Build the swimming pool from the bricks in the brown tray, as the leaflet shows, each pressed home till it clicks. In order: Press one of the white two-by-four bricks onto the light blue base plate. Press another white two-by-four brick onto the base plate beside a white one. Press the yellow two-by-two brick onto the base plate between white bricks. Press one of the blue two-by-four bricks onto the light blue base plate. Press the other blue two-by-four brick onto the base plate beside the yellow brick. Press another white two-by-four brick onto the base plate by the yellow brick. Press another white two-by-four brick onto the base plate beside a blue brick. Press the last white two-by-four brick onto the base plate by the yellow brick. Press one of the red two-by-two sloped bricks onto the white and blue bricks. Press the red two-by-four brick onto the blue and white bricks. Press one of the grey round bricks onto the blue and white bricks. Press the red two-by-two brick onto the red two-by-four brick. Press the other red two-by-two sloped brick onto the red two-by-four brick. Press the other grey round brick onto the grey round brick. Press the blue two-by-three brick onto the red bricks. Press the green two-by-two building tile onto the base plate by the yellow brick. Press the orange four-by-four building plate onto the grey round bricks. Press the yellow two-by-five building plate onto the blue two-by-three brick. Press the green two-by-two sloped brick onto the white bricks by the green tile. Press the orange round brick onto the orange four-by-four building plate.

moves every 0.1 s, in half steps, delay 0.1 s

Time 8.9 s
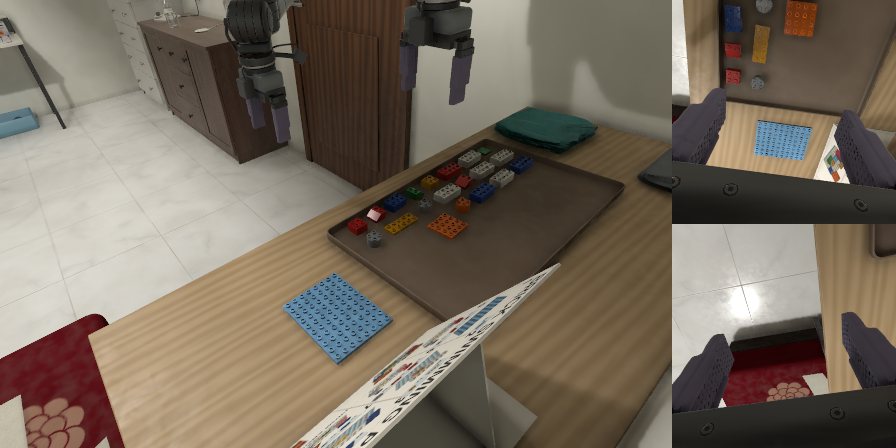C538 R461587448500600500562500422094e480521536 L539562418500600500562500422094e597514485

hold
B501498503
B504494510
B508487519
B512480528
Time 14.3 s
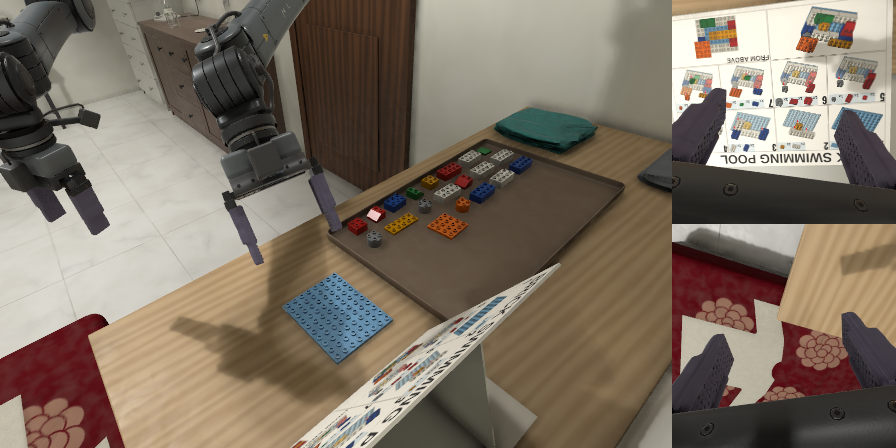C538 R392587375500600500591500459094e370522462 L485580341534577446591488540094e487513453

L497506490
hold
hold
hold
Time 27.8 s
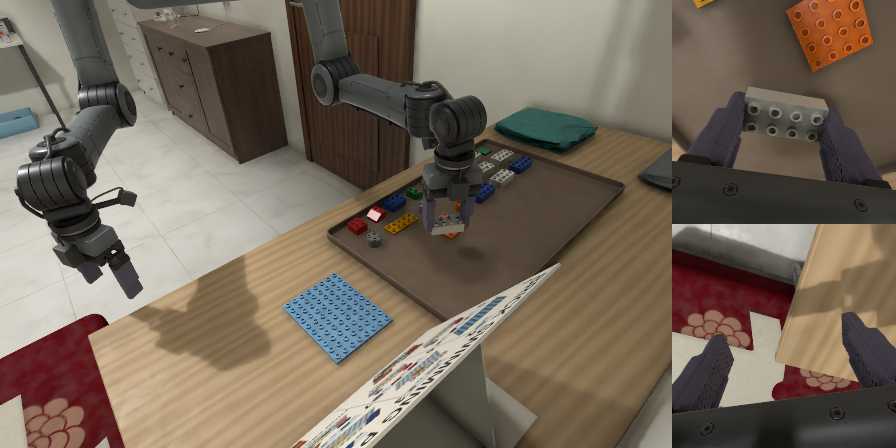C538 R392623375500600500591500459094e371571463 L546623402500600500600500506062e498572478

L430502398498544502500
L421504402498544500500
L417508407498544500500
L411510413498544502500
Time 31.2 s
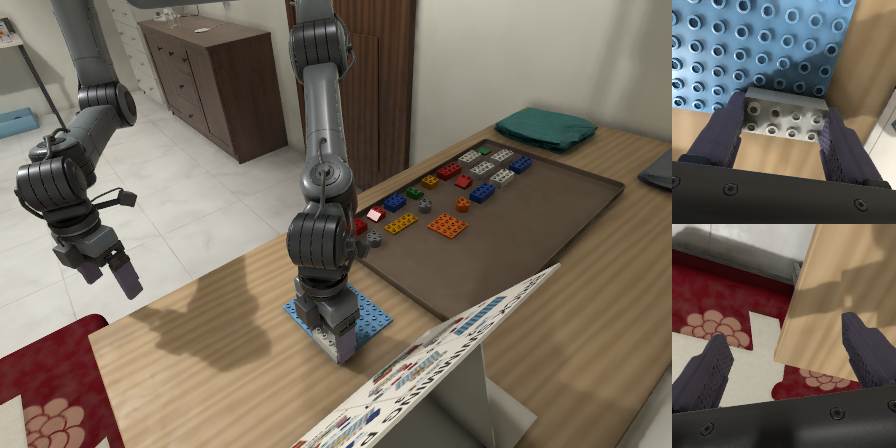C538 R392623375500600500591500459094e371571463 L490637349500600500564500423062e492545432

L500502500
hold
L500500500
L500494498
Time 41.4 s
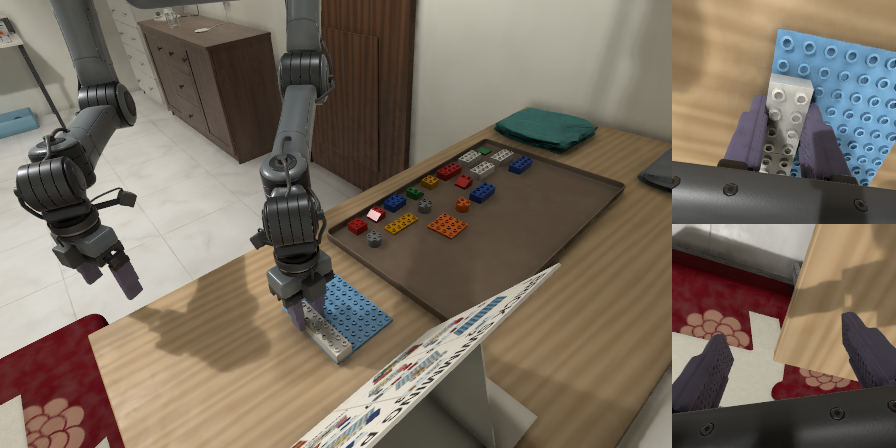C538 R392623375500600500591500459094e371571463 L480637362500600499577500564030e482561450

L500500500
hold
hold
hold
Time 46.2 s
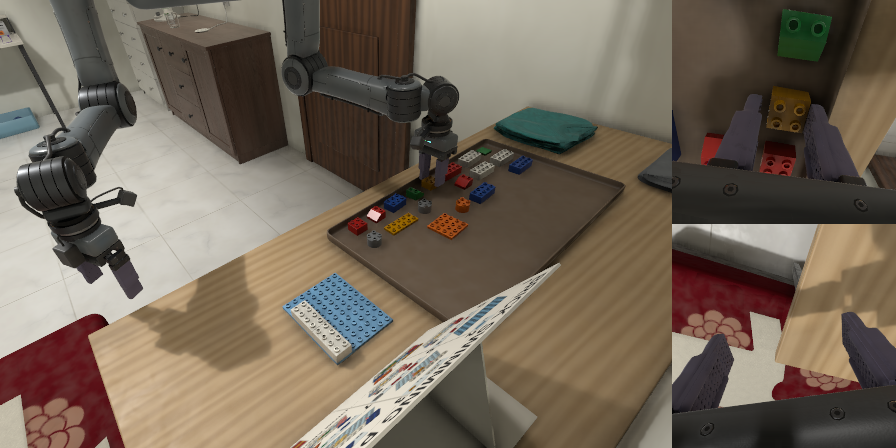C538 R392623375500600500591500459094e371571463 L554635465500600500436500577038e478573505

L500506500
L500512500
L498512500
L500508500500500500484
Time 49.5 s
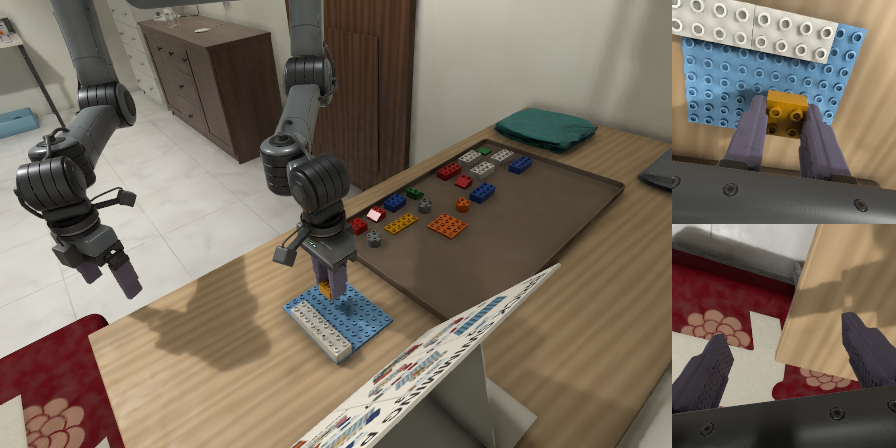C538 R392623375500600500591500459094e371571463 L490628370500600500436500577030e483564455

hold
hold
hold
hold
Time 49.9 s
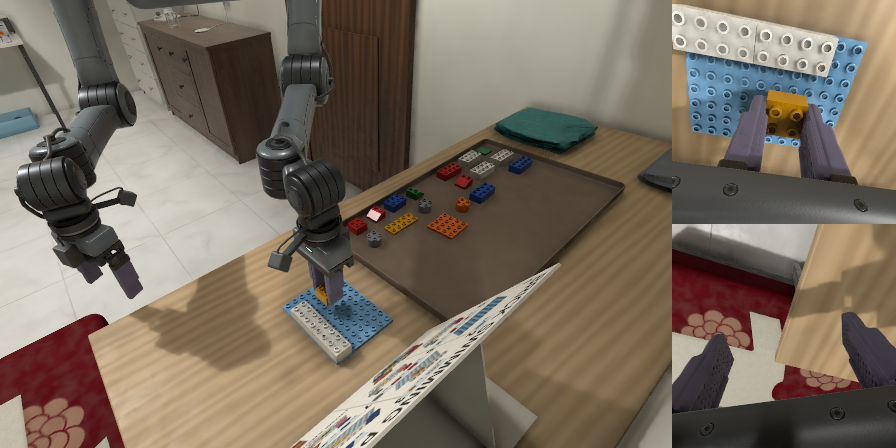C538 R392623375500600500591500459094e371571463 L489629369500600500437500577030e482563454

hold
L500510502
L500520502
L500528502
L500530500
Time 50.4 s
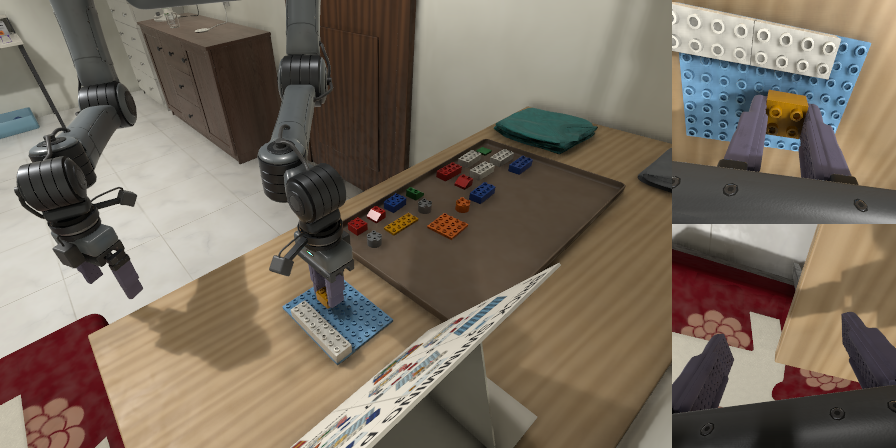C538 R392623375500600500591500459094e371571463 L489632369500600500437500577030e481563454

L500520500
L500508500
hold
L500502500
hold
L502504500
hold
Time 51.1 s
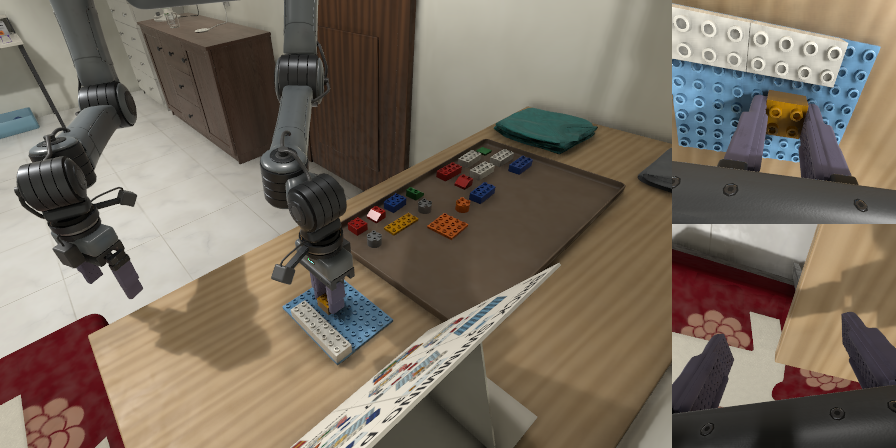C538 R392623375500600500591500459094e371571463 L489635369500600500436500577030e480562454

L502508502
L500512504
L499518508
L499522508
L501526510
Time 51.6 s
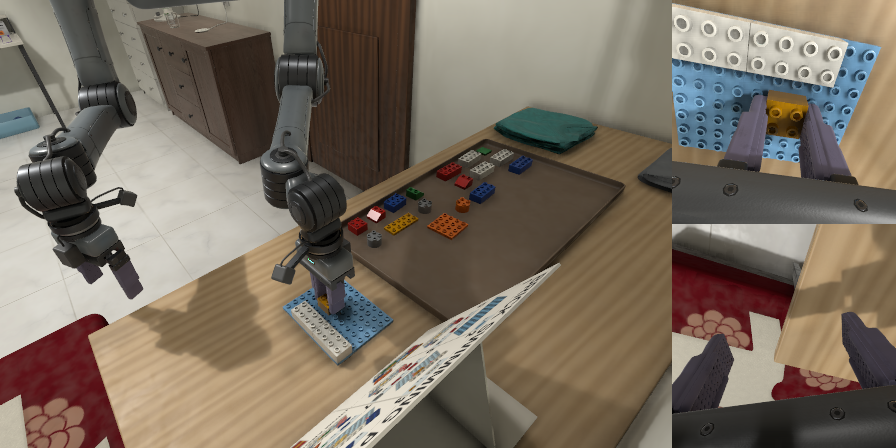C538 R392623375500600500591500459094e371571463 L490635369500600500436501577030e479562454

hold
hold
L500514506
L500502502
L502500500
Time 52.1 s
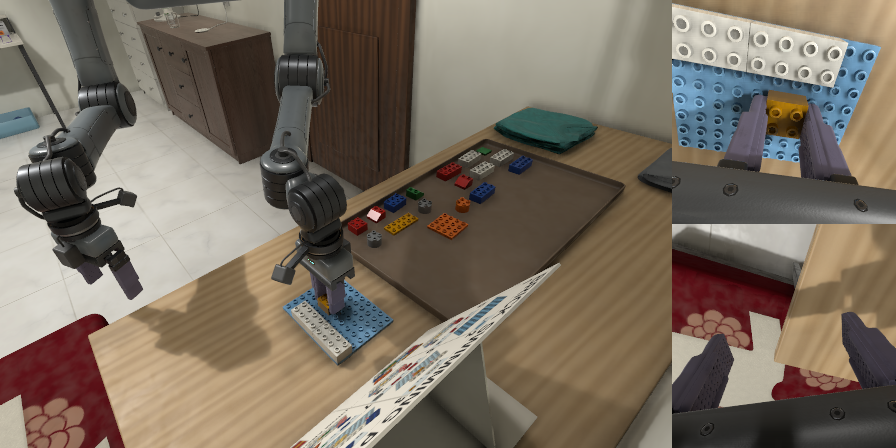C538 R392624375500600500591500459094e371571463 L490635369500600500437500577030e480563454

L502500498
hold
hold
L498502500
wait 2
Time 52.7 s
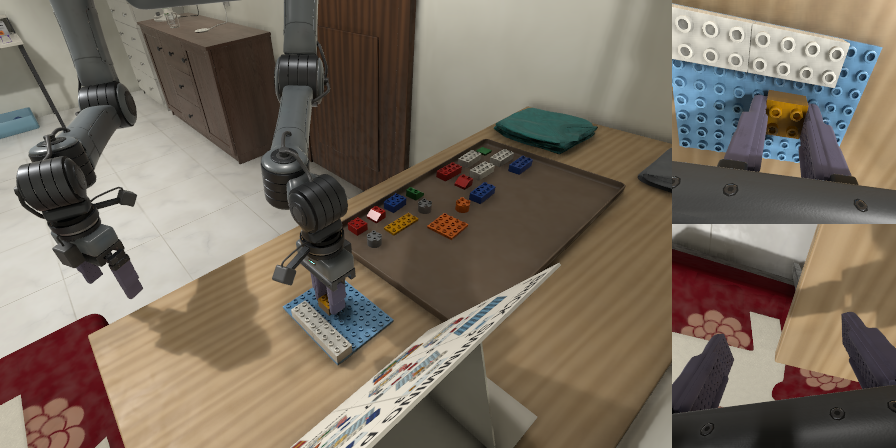C538 R392623375500600500591500459094e371571463 L490636369500600500437500577030e480562453

L502502500
hold
L502506502
L502510504
L500516506
L499518508
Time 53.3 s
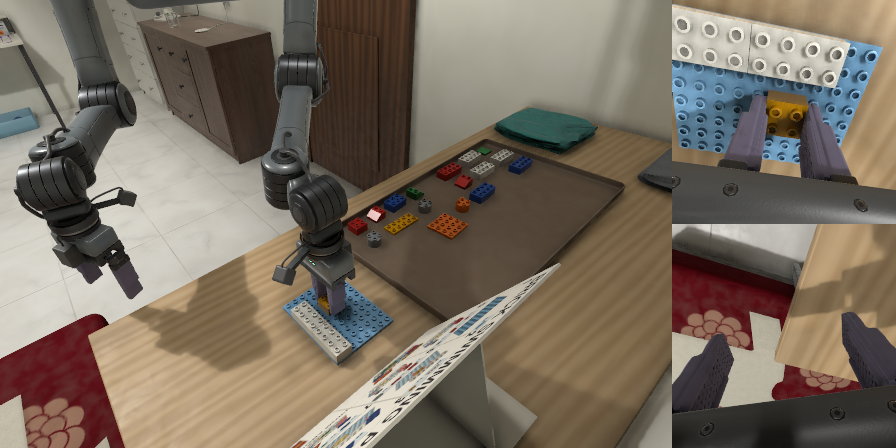C538 R392623375500600500591500459094e371571463 L490636369500600500437500577030e479562453

L501518508
hold
hold
L502508504
L500502500500500500511
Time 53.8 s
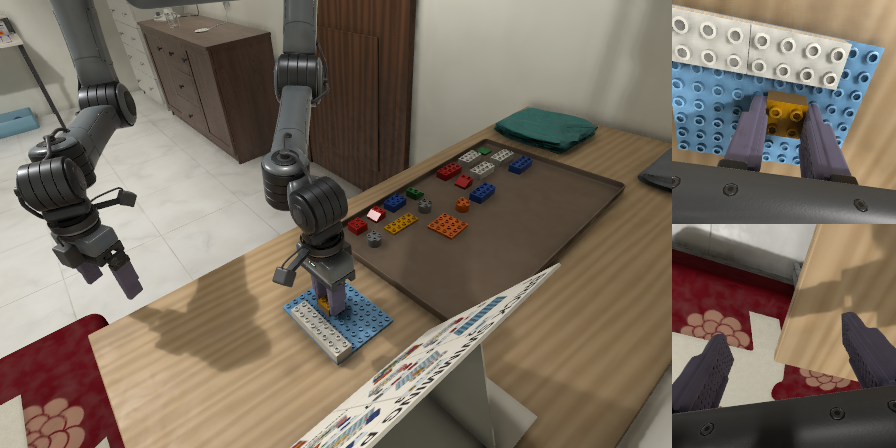C538 R392623375500600500591500459094e371571463 L490637369500600500437500577030e479562453

L500500500
hold
hold
hold
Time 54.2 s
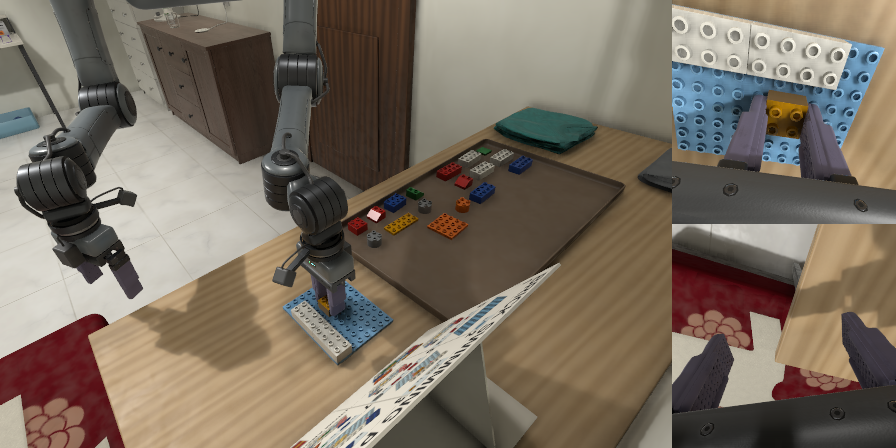C538 R392623375500600500591500459094e371571463 L490637369500600500437500577030e479562453

hold
L502496500
L502480500
L502466500
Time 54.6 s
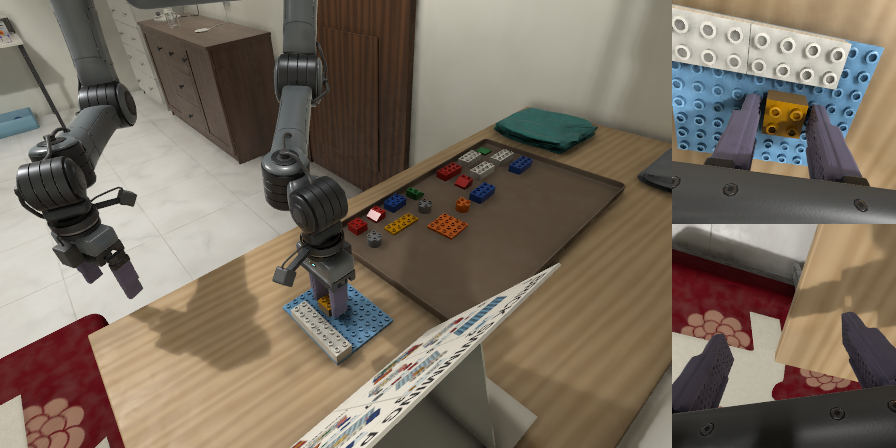C538 R392623375500600500591500459094e371571463 L490636369500600500437500577041e479562453

L500464500
L504470502500504500503
L523476510502518500500
L547482520502534500500
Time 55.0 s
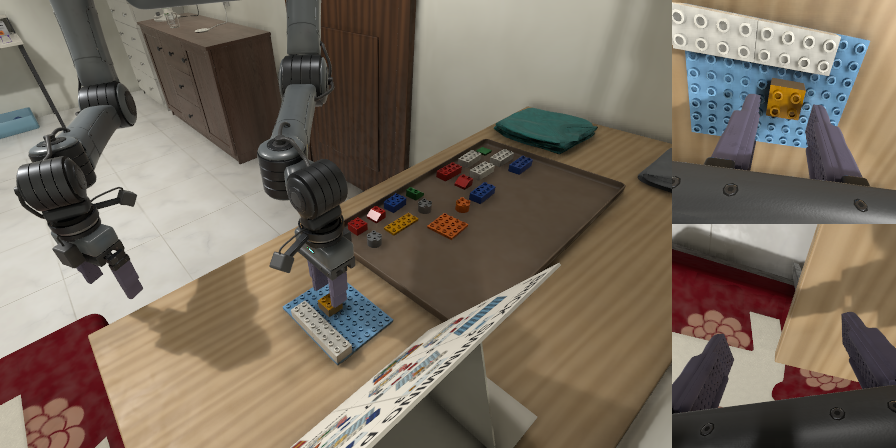C538 R392623375500600500591500459094e371571463 L490629369500600500438500578041e482563454

L574488532500552500500
L591492541500566500500
L597494548500574500500
L594496550500576502500
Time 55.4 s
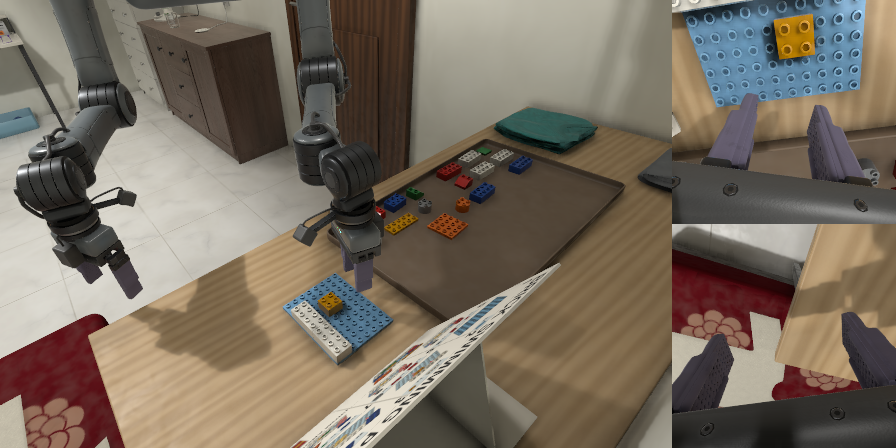C538 R392623375500600500591500459094e371571463 L505626375500600500471500596044e491567462

L592500553500574500500
L590500557500574500500
L587500561500576500500
L583500563500576500500
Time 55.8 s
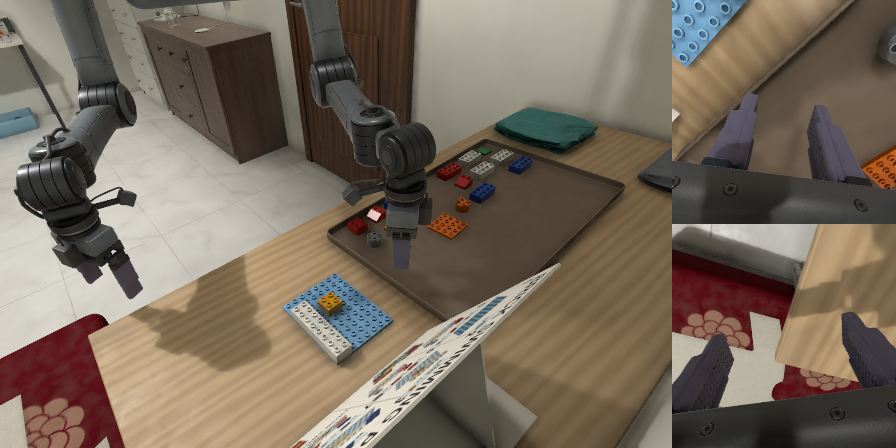C538 R392623375500600500591500459094e371571463 L527625387500600500529500596044e497570472

L581502565500576500500
L579502568500574500500
L575500572500574500500
L572500574500576498500
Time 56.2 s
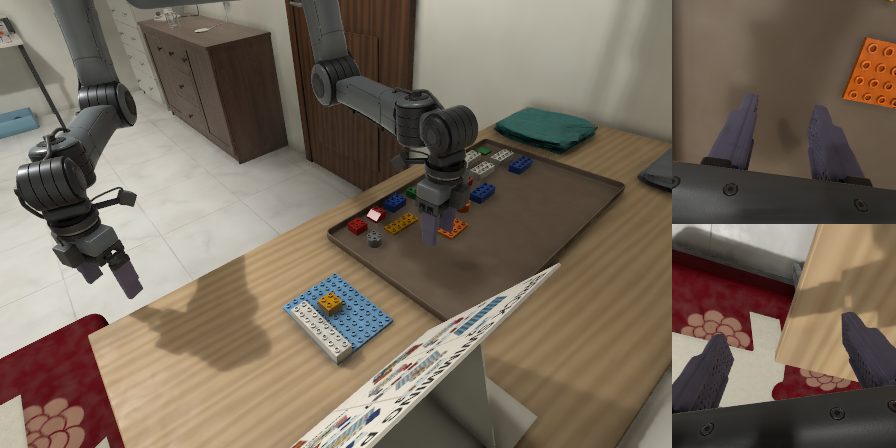C538 R392623375500600500591500459094e371571463 L545625401499600500577501564044e498572478

L568502578500576498500
L568502580502574500500
L566504583502576500500
L564504585500576500500
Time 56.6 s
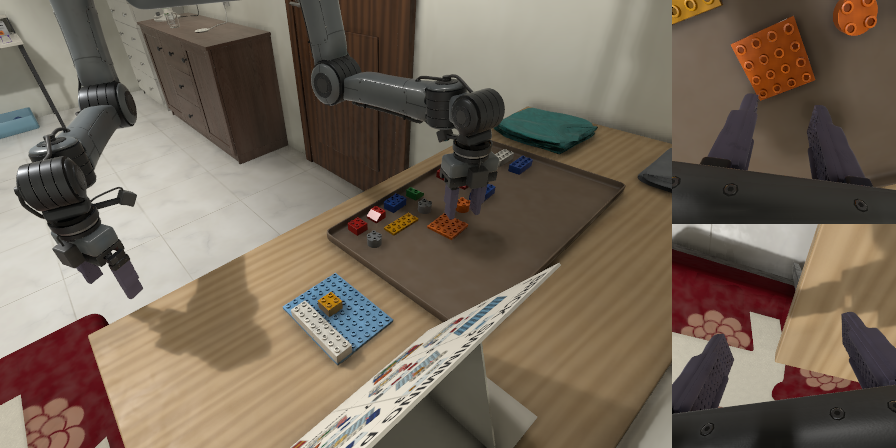C538 R392623376500600500591500459094e371571463 L561625419500600500599500511044e498572482

L557506589500574500500
L555508591500574500500
L551510586500570498500
L542512578500562498500
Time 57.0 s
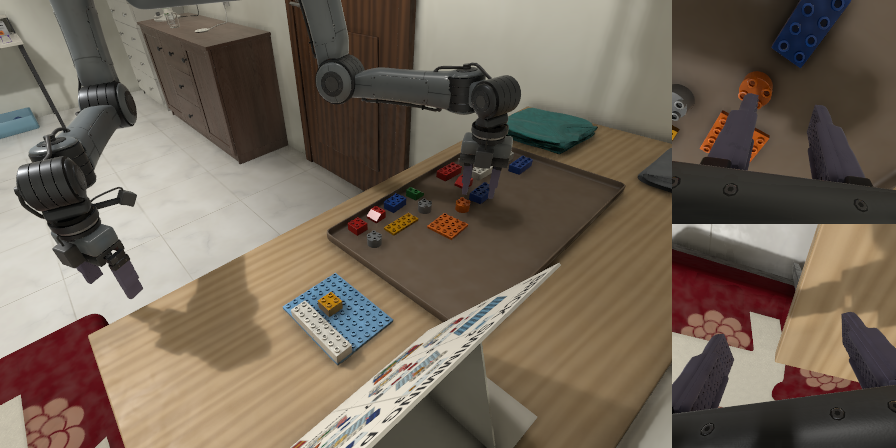C538 R392623375500600500591500459094e371571463 L575627438499600500589501454044e501572483

L526516554502542500500
L514516527500520500500
L505510508500508500500
hold
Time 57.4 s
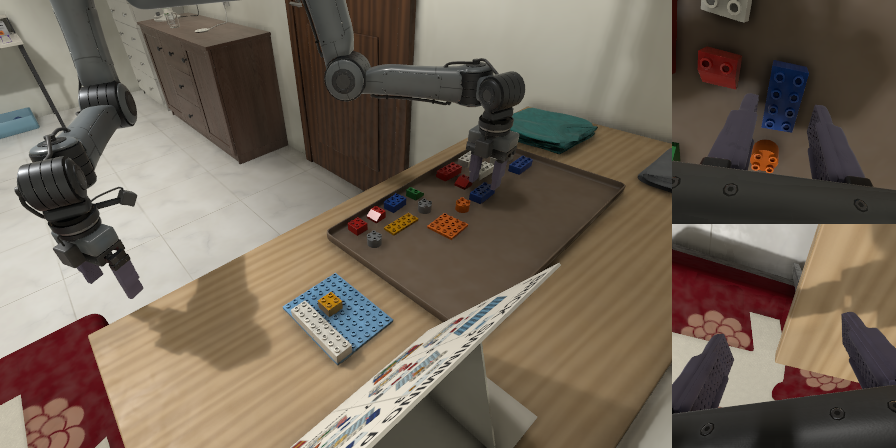C538 R392623376500600500591500459094e371571463 L582630450500600500569500428044e505572486

L500500500
hold
L500502500
L498510498
L498520498
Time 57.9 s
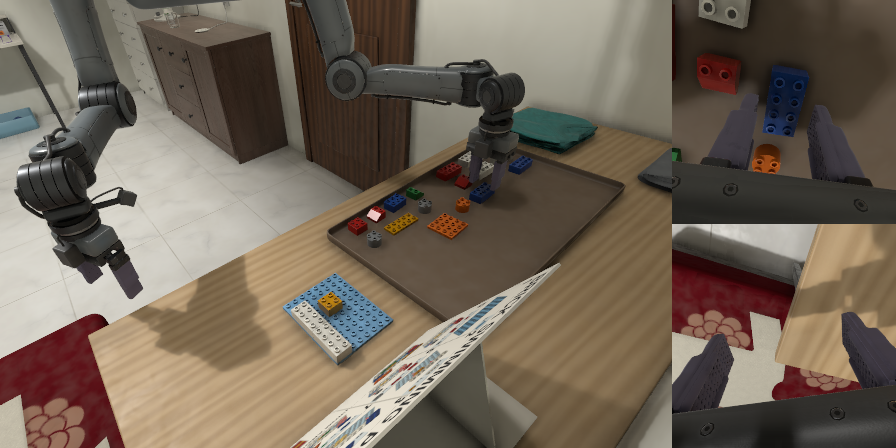C538 R392623375500600500591500459094e371571463 L582631451500600500568500427044e505572487

L498528500
L500530500500500500478
L500520500
L500506500
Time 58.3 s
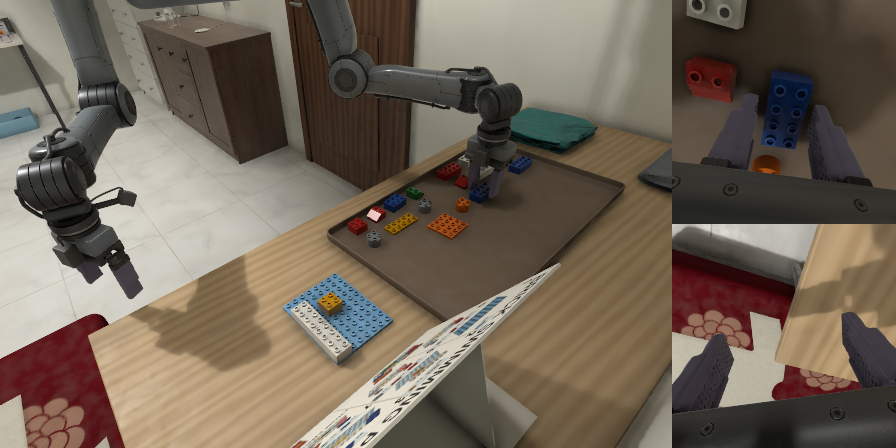C538 R392623375500600500591500459094e371571463 L582636450500600500568500427044e507572491

hold
hold
hold
L500496500
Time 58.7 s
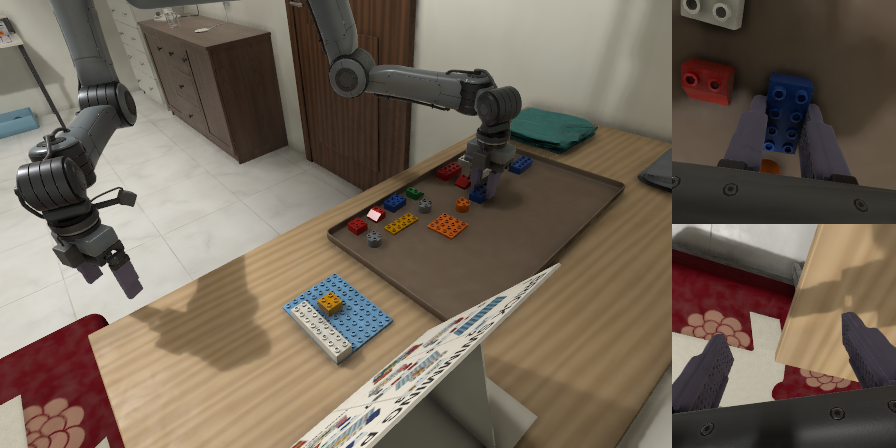C538 R392623375500600500591500459094e371571463 L582637450500600500568500427030e507572491

L500480500
L500464498
L497454488
L492454475
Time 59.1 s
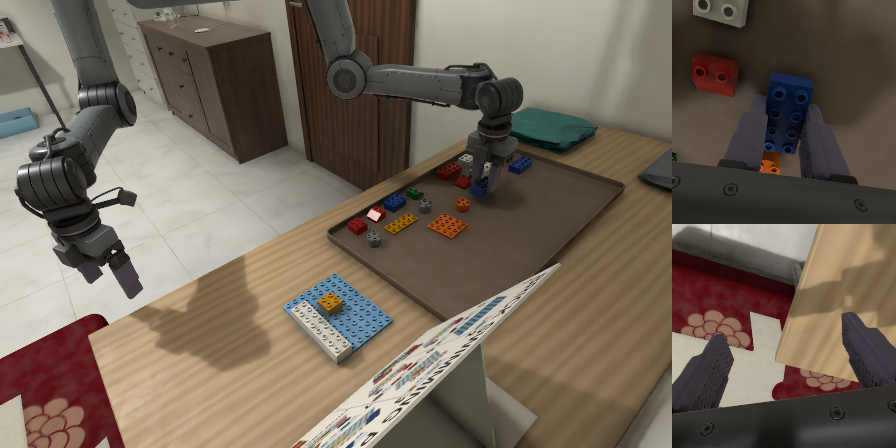C538 R392623376500600500591500459094e371571463 L582631450500600500568500427030e506572489

L480462442500502500500
L469474411
L458486390
L451494384500502500500
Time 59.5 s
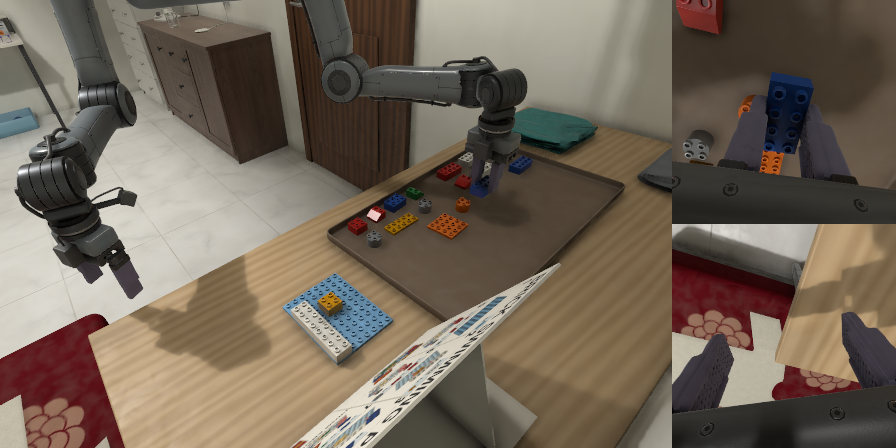C538 R392623375500600500591500459094e371571463 L576624435500600500568500426030e503571481

L447498385
L440500389
L436500393500502502500
L434500395
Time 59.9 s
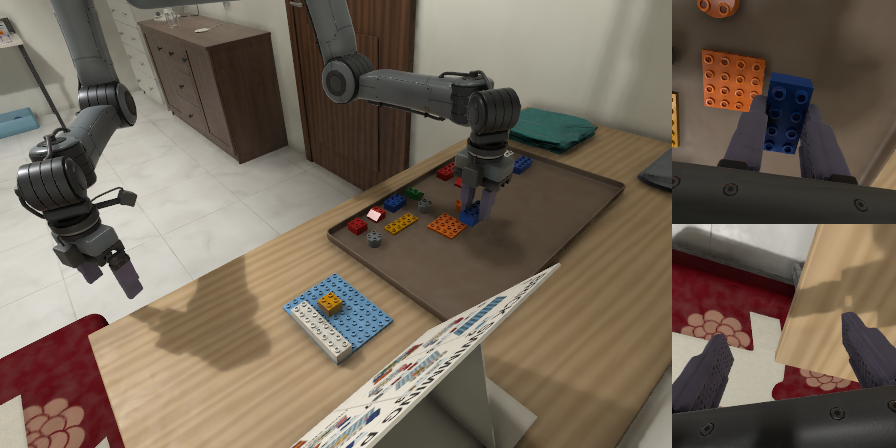C538 R392623376500600500591500459094e371571463 L561624407500600501567501425030e505569473

L430502398498502500500
L423504402
L419506405498502500500
L415506409
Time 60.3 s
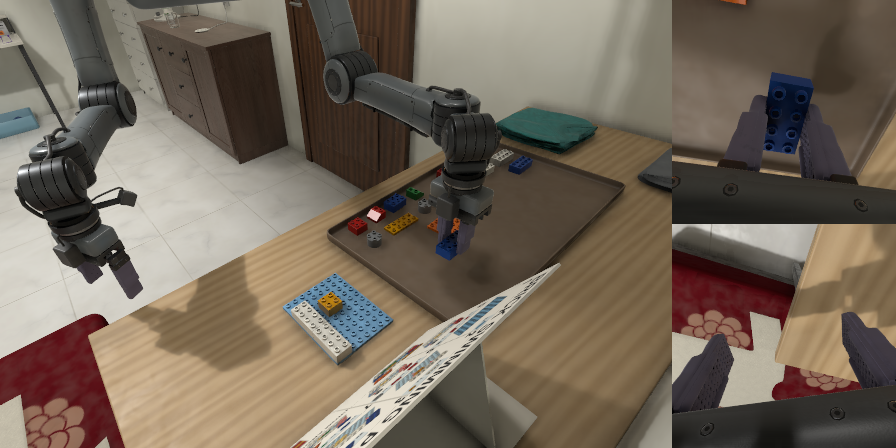C538 R392623376500600500591500459094e371571463 L546624388500600501566500425030e506567466

L411506413500502502500
L406506416
L402508418498502500500
L400510424498502500500
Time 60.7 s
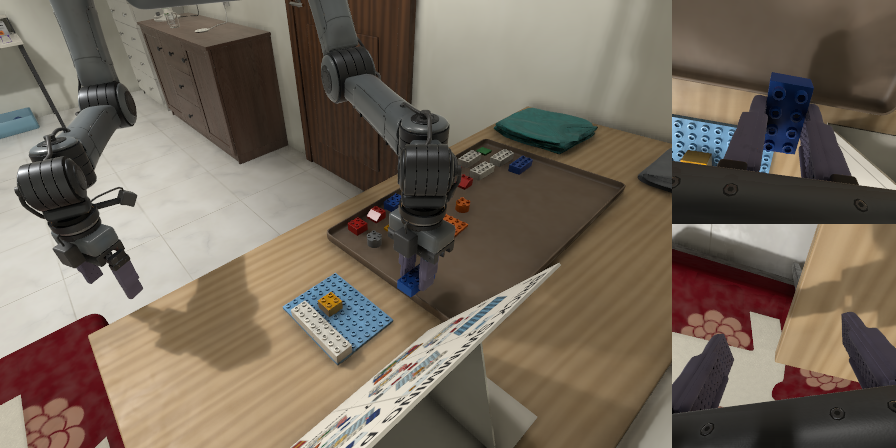C538 R392623375500600500591500459094e371571463 L525626369500600501565501424030e504562455

L403510432
L412510441500502500500
L441510461
L469506482
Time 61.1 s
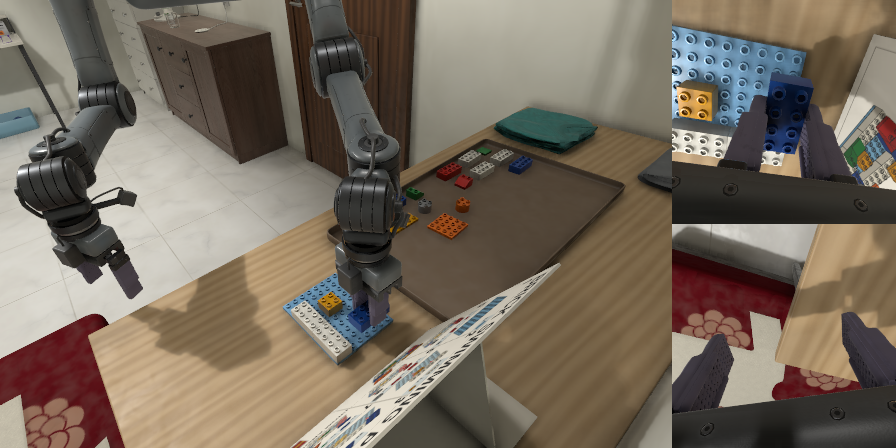C538 R392623375500600500591500459094e371571463 L505628355500600501564500423030e499555443

L488504495
hold
hold
hold
L502510502
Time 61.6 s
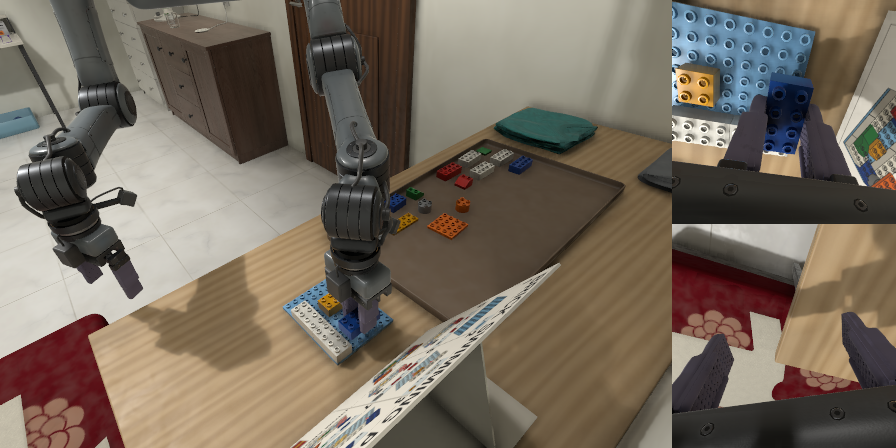C538 R392623375500600500591500459094e371571463 L502629353500600500564500423030e498553440

L502520502
L500528502
L498530498
L498520498
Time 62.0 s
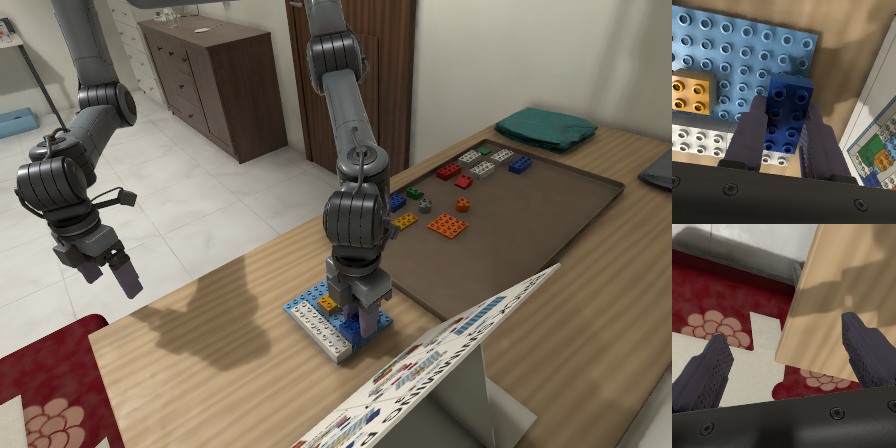C538 R392623375500600500591500459094e371571463 L502633354500600501564501423030e498552439

L500508500
hold
L498502500
L500502500
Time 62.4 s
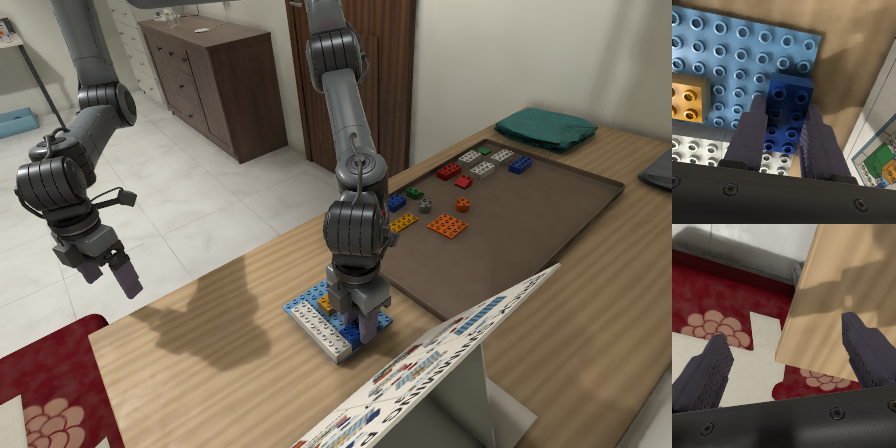C538 R392623375500600500591500459094e371571463 L502636354500600500564500423030e498550438

hold
L500504502
L500506502
L500514506
L499520508
L499526510
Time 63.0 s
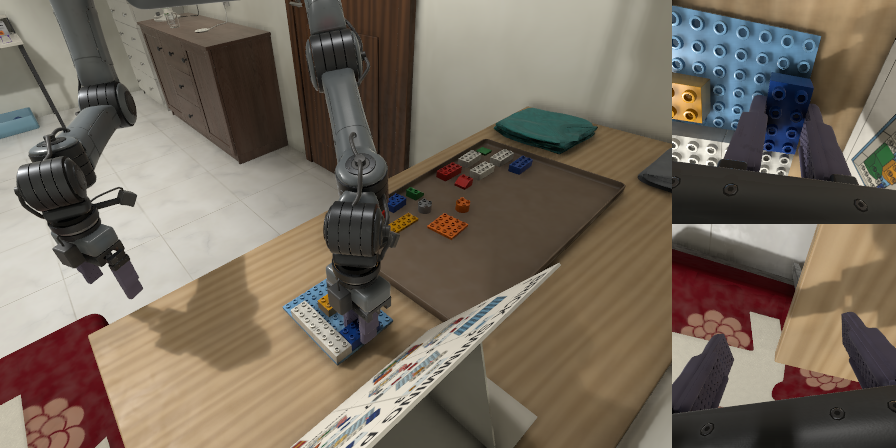C538 R392623375500600500591500459094e371571463 L502636354500600500564500423030e498550438

L499528512
L499526512
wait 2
L500512506
L500502502500500500511
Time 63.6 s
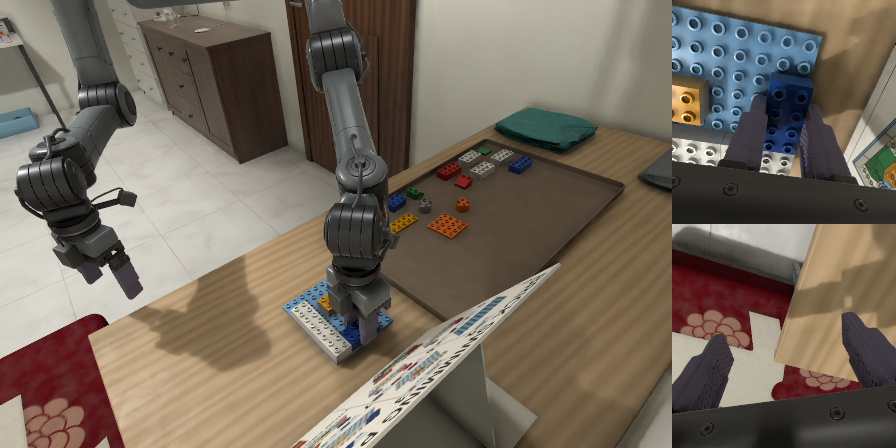C538 R392624375500600500591500459094e371571463 L502637353500600500564500423030e498550438

L500500500
hold
hold
hold
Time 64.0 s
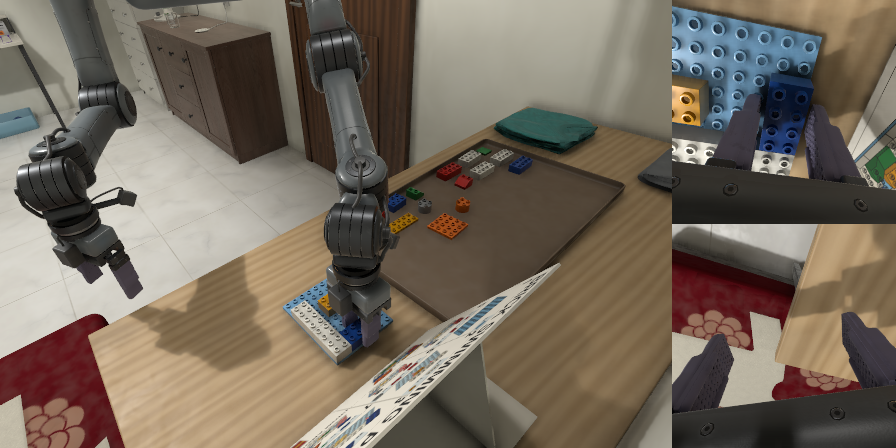C538 R392623375500600500591500459094e371572463 L502637354500600500563500423041e498550438

hold
L500496500
L500474500
L502454500
L510456505500496500500
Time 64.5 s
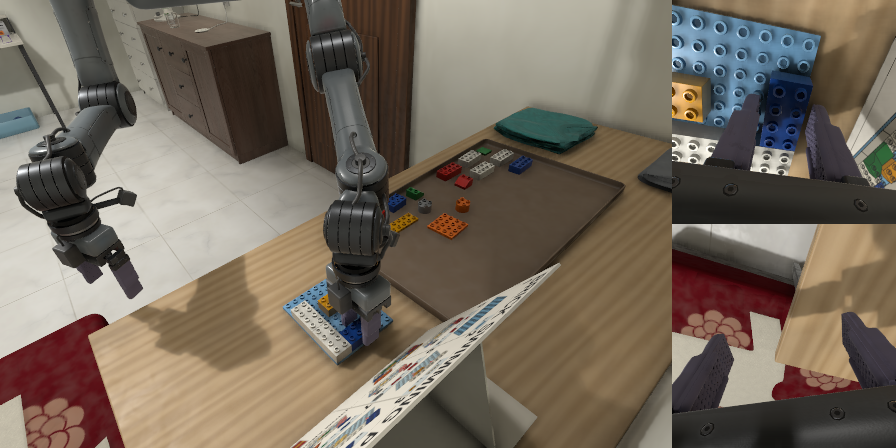C538 R392623375500600500591500459094e371571463 L502634353500600500564500423041e498551439

L523466514500492500535
L554478530500484500500
L585486547500476500500
L605494562502470500500
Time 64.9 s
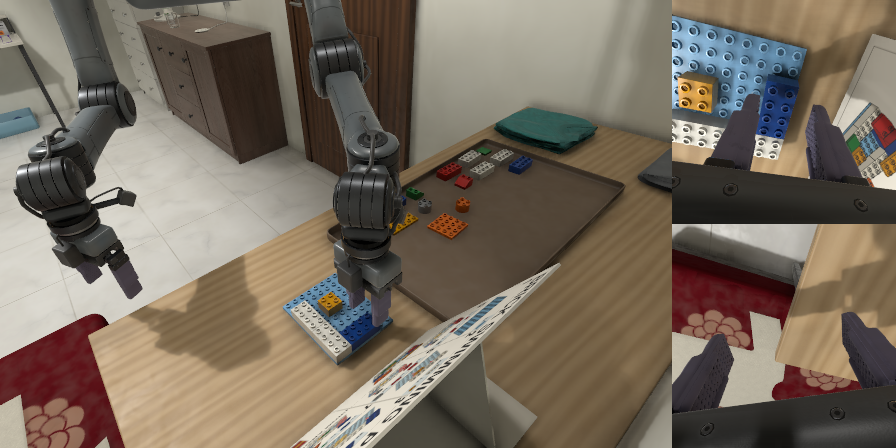C538 R392623375500600500591500459094e371571463 L508626357500600500569500427041e499556445

L611500569502468500500
L609502573500466500500
L606500575500466500500
L602500578500466500500
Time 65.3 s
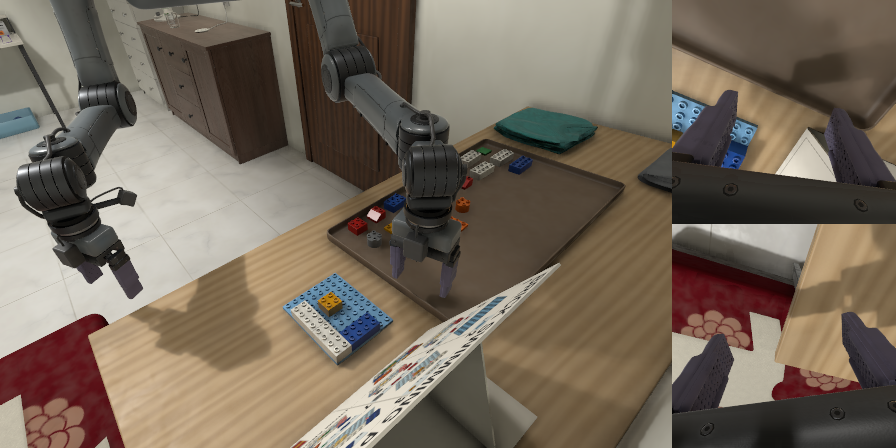C538 R392623375500600500591500459094e371571463 L533625371500600500584500446076e505562456

L598500580500466498500
L594502584502466498500
L591502587502466500500
L589500589500466500500
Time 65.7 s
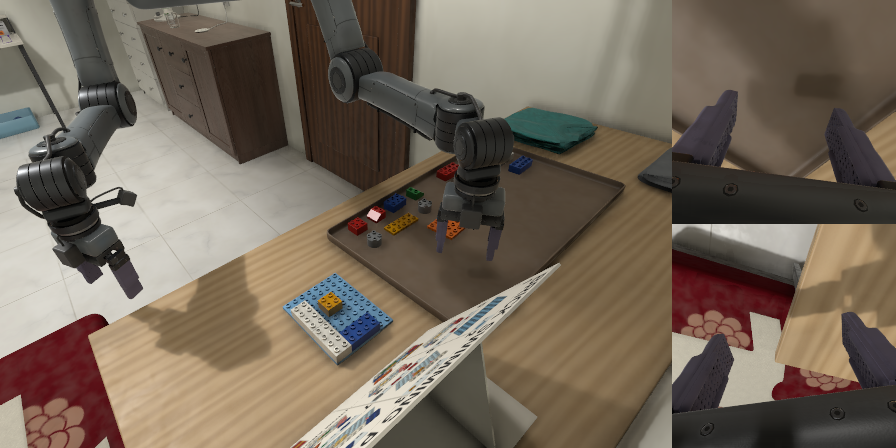C538 R392623375500600500591500459094e371571463 L555625389500600500596500471076e509565465

L587500591500466500500
L583500595500466500500
L579500596500466498500
L576500602502466498500
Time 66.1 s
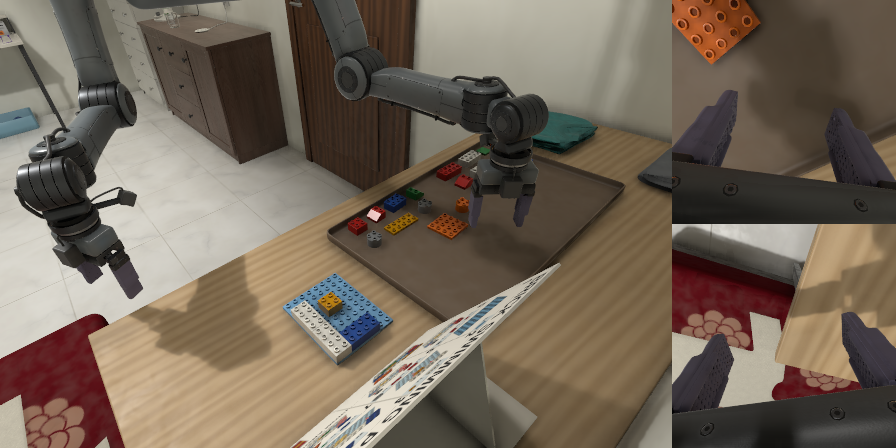C538 R392623375500600500591500459094e371571463 L575625409499600500600501497076e512567472

L572500604502466500500
L568500606500466500500
L566502607500466500500
L563502611502466498500
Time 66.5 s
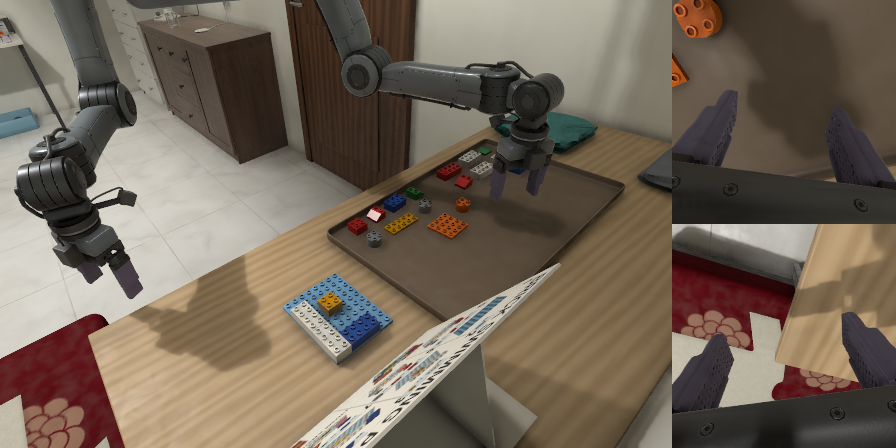C538 R392623375500600500591500459094e371571463 L592625432499600500597501523076e516568479

L559502615502466498500
L557506619500466500500
L553508618500466500500
L545510614502468500500
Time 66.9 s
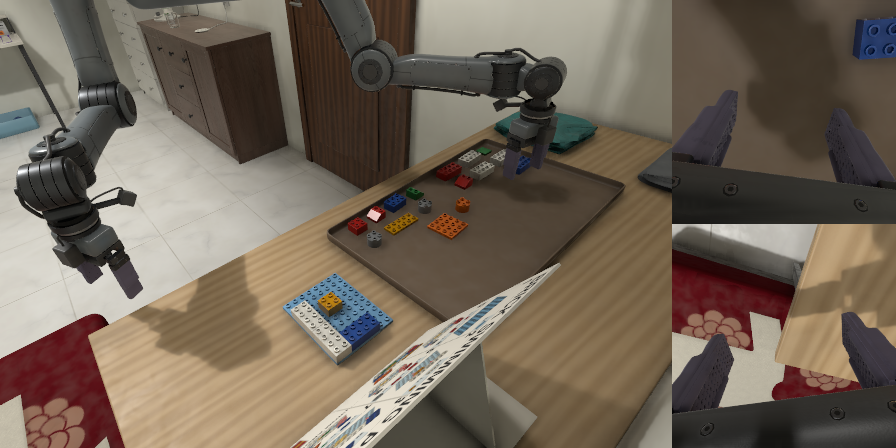C538 R392623375500600500591500459094e371571463 L606626457500600500588501548076e521567486

L538512599500472500500
L525516566500482498500
L511518535502492498500
L503512512502496500500
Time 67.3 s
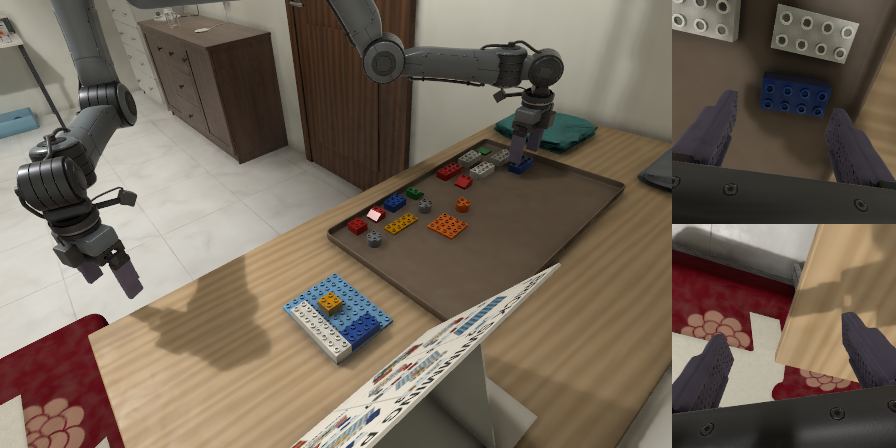C538 R392624376500600500591500459094e371571463 L615629479500600499576500565076e526565492

hold
hold
hold
L500510498
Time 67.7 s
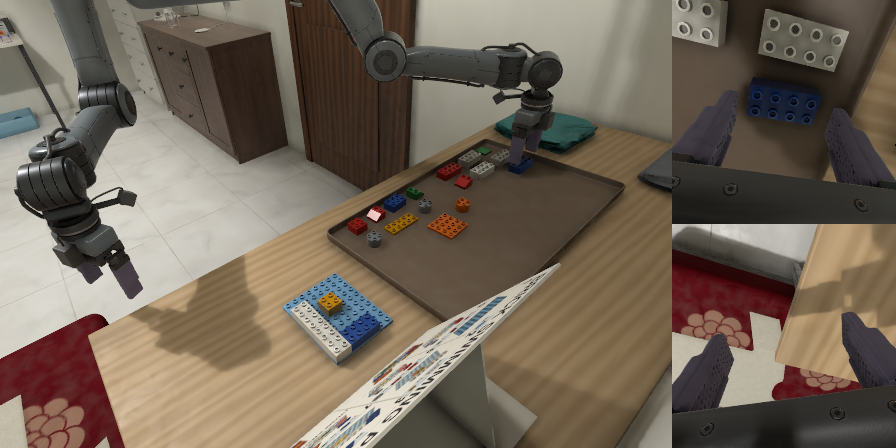C538 R392623375500600500591500459094e371571463 L616630480500600500575500567076e527564493

L500522498
L500530500
L500530500500500500478
L500518500
